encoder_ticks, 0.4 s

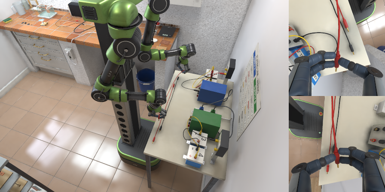R joints -18 -36 124 5 -110 3, 219 -158 108, 27 14 -95, 93 23 30, 5, tips 0 -11 127, 12 11 130, -12 11 130. L joints 26 -21 115 -25 -111 -64, 271 337 112, 14 -13 -98, -85 50 -18, 5, tips 0 11 126, 12 -11 130, -12 -11 130. Torso joints 836. Base. Camera 418 -863 1180, -26 60 -76, 94 35 -4
1842,1639,3457,2108,793,2083,5,0,-11,127,12,11,130,-12,11,130,2347,1810,3362,1762,781,1323,5,0,11,126,12,-11,130,-12,-11,130,836,0,0,2048

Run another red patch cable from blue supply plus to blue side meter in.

1753,1651,3502,2076,788,1934,0,0,3,118,12,-2,123,-12,-1,123,2378,1864,3456,1784,788,1105,0,0,-1,118,12,1,123,-12,1,123,836,0,0,2048
